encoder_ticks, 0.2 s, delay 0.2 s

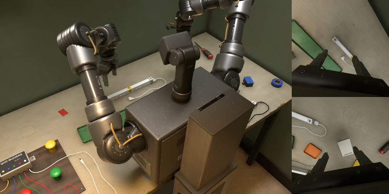R joints -32 137 30 117 -61 28 120, 449 -394 923, 0 0 -100, 50 -87 0, 78. L joints 130 -6 -129 90 -47 40 -142, 521 8 910, 0 0 -100, 51 -86 0, 78. Torso joints 572. Base. Camera -404 497 1801, 56 -43 -70, -61 -79 0
1683,3606,2387,3379,1358,2367,3409,78,3524,1981,583,3070,1517,2501,434,78,572,0,0,2048

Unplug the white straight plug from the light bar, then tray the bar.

1646,3619,2455,3402,1352,2357,3279,64,3488,1949,626,3030,1469,2482,633,64,573,0,0,2048
